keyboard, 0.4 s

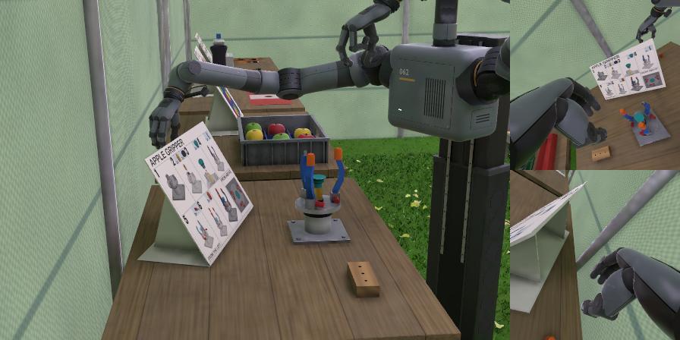R -278 463 1810, -4 100 -7, -48 -8 -87, 42, tips 17 17 123, 26 76 125, 6 76 124, -13 40 66. L 246 187 1513, -1 100 0, 97 1 22, 32, tips 17 -22 123, 26 -71 124, 6 -71 124, -13 -40 67. Base. Camera 1510, -1 29 96, 100 2 0

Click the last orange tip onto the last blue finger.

R> d16 f88 w52 i3 e6 l2 x1
